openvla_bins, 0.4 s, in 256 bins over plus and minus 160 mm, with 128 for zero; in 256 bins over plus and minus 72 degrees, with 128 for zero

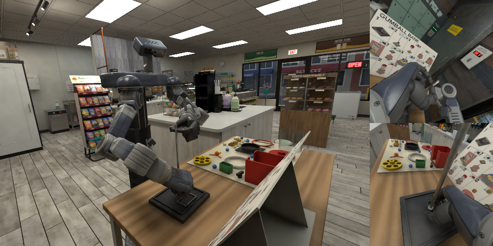R -19 243 608, -4 80 60, 98 -8 18, 7, tips 15 33 124, 24 54 125, 6 57 125, -10 42 56, -22 42 51. L -29 32 555, -61 36 -71, -78 -12 61, 1, tips 18 -34 106, 19 -54 108, 6 -45 63, -10 -43 56, -22 -42 51. Base. Camera 1314, -4 -97 -22

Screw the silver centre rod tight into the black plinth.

128 128 128 128 128 128 0 128 128 128 128 128 128 128 128 128 128 128 128 128 128 128 128 128 128 128 128 128 37 128 133 128 127 120 128 128 129 133 128 130 132 128 129 131 128 128 128
